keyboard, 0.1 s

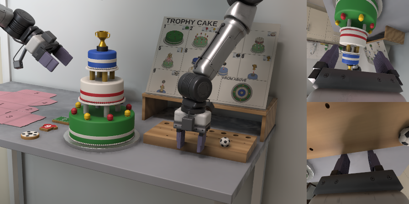R 125 433 1123, 0 100 0, 91 0 -41, 50. L -285 234 1286, 75 64 -17, 22 0 98, 94. Base. Camera 465, 1 26 96, 100 -4 0

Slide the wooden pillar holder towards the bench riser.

R> d2 r11 s3
